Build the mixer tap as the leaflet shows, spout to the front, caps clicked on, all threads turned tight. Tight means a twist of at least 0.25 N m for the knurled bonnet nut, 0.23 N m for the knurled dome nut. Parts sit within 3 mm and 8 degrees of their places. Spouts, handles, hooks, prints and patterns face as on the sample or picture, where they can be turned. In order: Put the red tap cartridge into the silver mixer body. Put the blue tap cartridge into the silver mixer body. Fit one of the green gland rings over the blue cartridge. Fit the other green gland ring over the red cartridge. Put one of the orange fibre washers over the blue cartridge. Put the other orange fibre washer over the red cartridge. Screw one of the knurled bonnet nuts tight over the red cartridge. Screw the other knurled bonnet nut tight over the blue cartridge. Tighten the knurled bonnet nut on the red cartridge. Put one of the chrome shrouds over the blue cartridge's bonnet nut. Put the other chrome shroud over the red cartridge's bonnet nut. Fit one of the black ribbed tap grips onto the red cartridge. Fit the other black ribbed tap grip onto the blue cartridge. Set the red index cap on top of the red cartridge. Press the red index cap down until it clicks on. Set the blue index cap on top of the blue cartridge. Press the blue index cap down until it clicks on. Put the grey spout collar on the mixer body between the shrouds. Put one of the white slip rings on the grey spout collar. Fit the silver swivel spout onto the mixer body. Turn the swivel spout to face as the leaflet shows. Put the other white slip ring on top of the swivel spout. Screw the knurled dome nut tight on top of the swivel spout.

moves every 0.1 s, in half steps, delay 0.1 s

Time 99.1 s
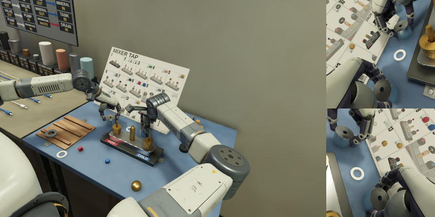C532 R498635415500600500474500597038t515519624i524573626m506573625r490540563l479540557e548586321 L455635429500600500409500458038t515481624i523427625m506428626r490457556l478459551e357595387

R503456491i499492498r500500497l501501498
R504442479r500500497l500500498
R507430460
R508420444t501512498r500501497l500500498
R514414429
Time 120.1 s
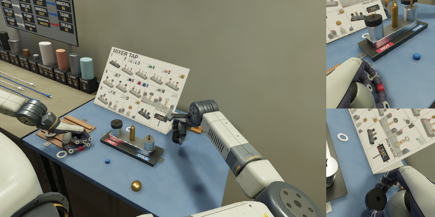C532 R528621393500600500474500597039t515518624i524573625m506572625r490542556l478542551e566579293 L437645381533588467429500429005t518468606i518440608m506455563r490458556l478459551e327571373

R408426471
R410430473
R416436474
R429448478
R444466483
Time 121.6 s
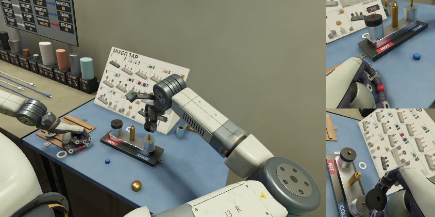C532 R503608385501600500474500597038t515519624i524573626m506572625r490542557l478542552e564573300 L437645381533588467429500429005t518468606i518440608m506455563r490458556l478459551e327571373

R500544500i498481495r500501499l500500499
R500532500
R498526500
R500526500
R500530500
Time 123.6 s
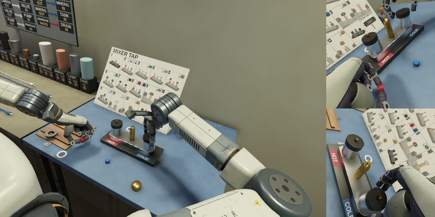C532 R503619385501600500474501597057t515510624i524582626m506582626r490542559l479539554e564579299 L440632383519597488423507436005t518468606i518440608m506455563r490458556l478459551e332565377

R515456516498508500500r500498505l500500502e499472508 L528466511538514520500
R531460529498518500500t500506500i500495500m500495500r500499505l500500504e496474513 L529470513538514518500
R546476545496530501500m500495500 L531472513538512518500
R556498553496538501500t500505500i500494500m500495500r500500502 L531474515538512518500
R561514558496542501500t501500500i500499500m500499500 L531474515536512520500e570462530
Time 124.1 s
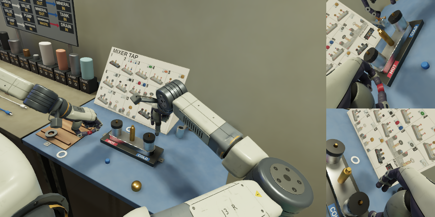C532 R511612392501600497491503600046t515516624i524577626m506577626r490541566l478539559e562574303 L447625388504598518415513448005t518468606i518440608m506455563r490458556l478459551e345559385

R563518560496544501500t501508499i499495499m500496499r500500499 L531474517536512520500e572462526
R561522558496544501500t500502500i500499500m500498500r500499500 L533476517538512520500e573464524
R561524558496542501500t500511499i499493499m500494499r500500499l501500499 L533478515538512518500e569472520
R559524559496542501500t499499500i500501500m500501500r500500501l501500501 L531478517538514518500e568470515
R561526558496544501500m500501500 L531480517536512518500
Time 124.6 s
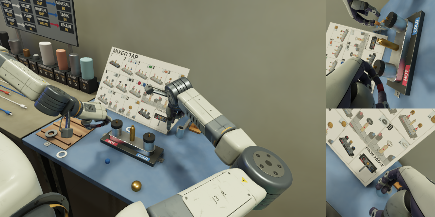C532 R526617406498600493526507596033t515524624i523571625m506572625r490540566l479539559e557574311 L454619393492588547408512462005t518468606i518440608m506455563r490458556l478459551e362550391

R558528555496544501500l500500501 L531484517536512520500
R558528553496542499500 L533482517538512518500
R549528546496534499500 L534482518538512518500
R537526536498524498500 L532484519538512520500
R520516521500512500500 L532486519536512520500e564476497
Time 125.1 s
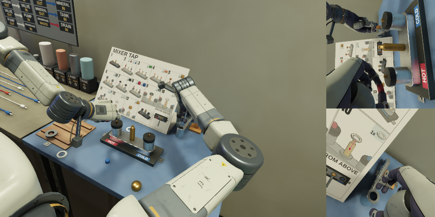C532 R538623418495599490554511583040t515520624i524575625m506574625r490540567l479539560e549576321 L462614398485568572404507474005t518468606i518440608m506455563r490458556l478459551e379545392

L532486519536514518500
L532490519531512515500
L527494516524508512500
L516498511514504508500
hold
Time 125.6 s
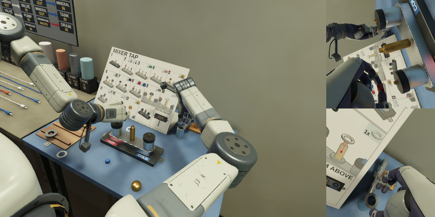C532 R539624419494599491556511582040t515520624i524575625m506574625r490540567l479539560e548577322 L468611403485547587401500483005t518468606i518440608m506455563r490458556l478459551e390542392

hold
hold
hold
hold
L500514498501500496500
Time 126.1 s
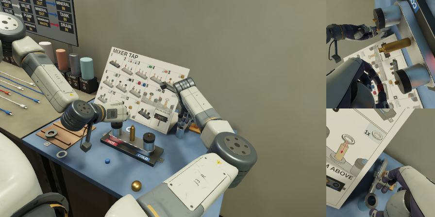C532 R539624419495599491556510582040t515520624i524575625m506574625r490540567l479539560e548577322 L468611403485547587401500483005t518468606i518440608m506455563r490458556l478459551e390542391

L500526498501500492500
L500534498501500492500
L500528500e507520507
L500524500500500498500e511514502
L500520500
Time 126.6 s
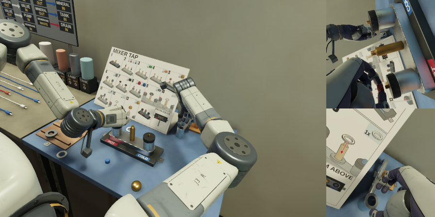C532 R539624419495599491556510582040t515520624i524575625m506574625r490540567l479539560e548576322 L468617403487547587402504483005t518468606i518440608m506455563r490458556l478459551e392548393

L500514500
hold
Lt501497498i501506496r500499500
L500500500t501499499i501504497
Li501503498m500500502r500500501l500500501
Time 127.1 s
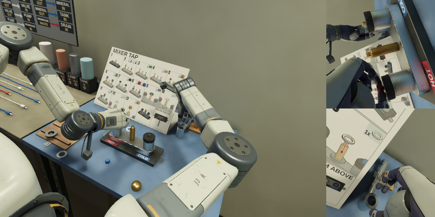C532 R539624419495599491556510582040t515520624i524575625m506574625r490540567l479539560e548577322 L468619403487548587402504483005t518468607i518440607m506455563r490457556l478459551e392549393

hold
Lt500499500i500502500m500500501
L500498500t500501500i499500500m500500499r500500499l500500499
Lt500503501i500498500
Lt500505500i500496499
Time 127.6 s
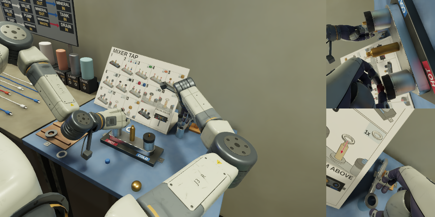C532 R539624419494599491556510582040t515520624i524575625m506574625r490540567l479539560e548577322 L468618403487548587402504483007t518469607i518439608m506456563r490458556l478459551e392549393

L500492502487498496500t499507499i499493499m500501504r500500503l500500502
L500484502473496495500t499504499i499494500m500500506r500501504l501501503
L500476502464496492500t499501500m500500506r500503505l501502506
L498478502460496491500i500499500m500500506r500502506l501501503
L500480502460496491500t500499500m500501505e450480493
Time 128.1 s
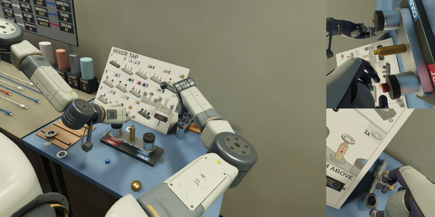C532 R539624419494599491556510582040t515520624i524575625m506574625r490540567l479539560e548577322 L468616403488565575402505480016t517475607i517432607m506456570r490460562l478460556e383546393

L502482502460494491500r500499503l500500502e456482493
L506488501462494490500m500500502r500500502e466486494
L509494505460494491500r500500502e469498497
L509500507460496491500l500500502e473500497
L509500507460496491500e477504498
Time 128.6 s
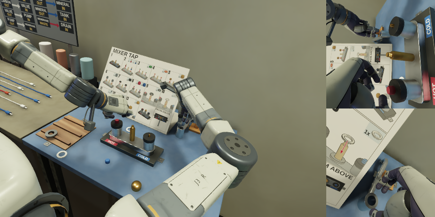C532 R539624419494599491556510582040t515520624i524575625m506574625r490540567l479539560e548577322 L470614403491587549404504474015t517474606i517432607m506457574r490460566l478460558e375543391

L511502506462496490500
L511502504462496492500
L511504504460494493500
L511504506460494491500
L509504505460494491500
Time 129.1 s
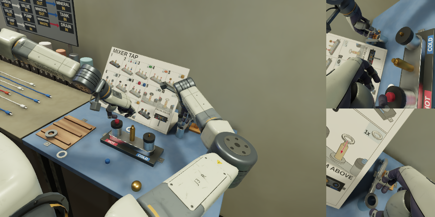C532 R539624419494599491556510582040t515520624i524575625m506574625r490540567l479539560e548577322 L473615402496598518405502468015t517474606i517432607m506457574r490460566l478460559e371546392

L505506503462496490500
L500510502475498494500
L500514502
L500516500
L500518498500500500500
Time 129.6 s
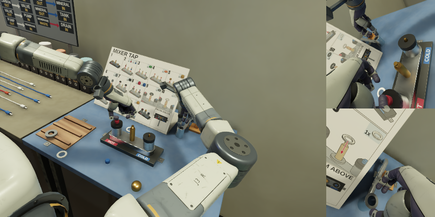C532 R539624419495599491556510582040t515520624i524575625m506574625r490540567l479539560e548577322 L473618402500600500406500466015t517474606i517432607m506457574r490460566l478460559e370550392

L500518498
L500522500
L500528500e509506503
L500532500t502501502
L502538500t502501503
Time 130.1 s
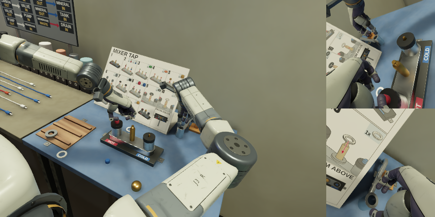C532 R538624419495599491556510582040t515520624i524575625m506574625r490540567l479539560e548576322 L473619402501600501406501466013t516472603i517432607m506457574r490460566l478460559e370550393

L502542502t503502505
hold
L505542503t504503507
Lt504504507
Lt504504508
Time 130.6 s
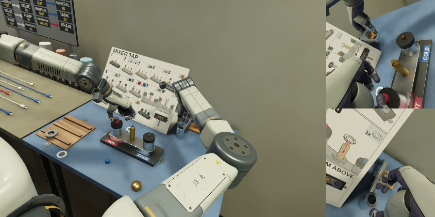C532 R538623418495600492556510582040t515520624i524575625m506574625r490540567l479539560e548576322 L473619402501600501406501466013t515472602i517432607m506457574r490460566l478460559e370550393

Lt505505508
L503534504
L502516502t506505508
L502498502t506505508
L502486498
